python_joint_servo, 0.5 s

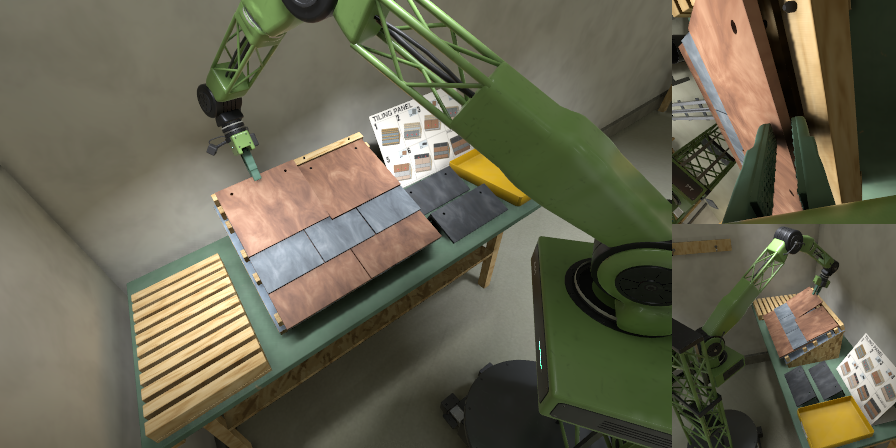R joints 12 50 77 10 77 -69, 914 -132 227, -33 25 -91, 73 -55 -42, 16. Torso joints 721. Camera 339 488 712, 37 -66 -65, -92 -36 -15
arm.servo_j([0.203, 0.865, 1.338, 0.183, 1.336, -1.208])
arm.gripper.move(0.016)
torso.move(0.721)

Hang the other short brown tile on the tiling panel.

arm.servo_j([0.200, 0.861, 1.354, 0.170, 1.291, -1.203])
arm.gripper.move(0.000)
